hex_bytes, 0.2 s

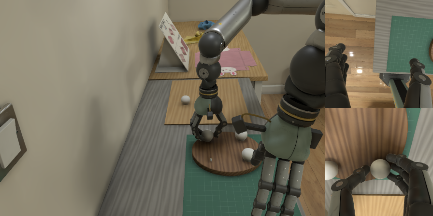R 119 568 898, -1 100 0, -100 -1 0, 43, tips 0 -27 145, 23 23 145, 0 33 147, -23 23 146. L 160 396 442, -26 97 4, 11 -1 99, 126, tips 0 76 145, 23 -74 147, 0 -74 147, -23 -74 147. Base. Camera 617, -3 45 89, 100 7 0

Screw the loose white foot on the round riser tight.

7F480580380F80D27F9468007ED8008008238008007F07F3800826800800800800800800800000800800800800800800800800800800800800800800800
